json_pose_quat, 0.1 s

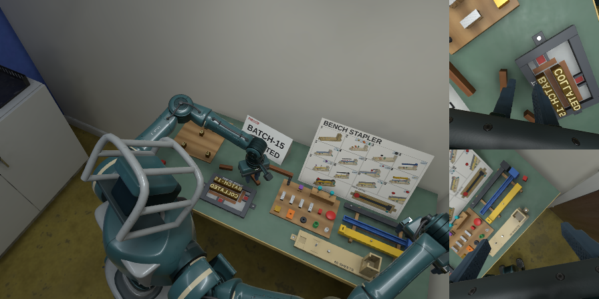R 530 -517 384, 29 -5 -96, -20 -98 -1, 110. L 473 26 108, 0 0 -100, -93 36 0, 27. Base. Camera -37 -395 1203, 38 45 -81, 76 -65 1
{"right": {"position": [0.530, -0.517, 0.384], "rotation": [0.012, 0.984, -0.100, 0.147], "gripper": 0.110}, "left": {"position": [0.473, 0.026, 0.108], "rotation": [0.001, -0.566, 0.824, 0.000], "gripper": 0.027}, "base": [0.000, 0.000, 0.000]}

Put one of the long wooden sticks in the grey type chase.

{"right": {"position": [0.531, -0.517, 0.384]}, "left": {"position": [0.488, 0.024, 0.108], "rotation": [0.003, -0.752, 0.660, -0.004]}}
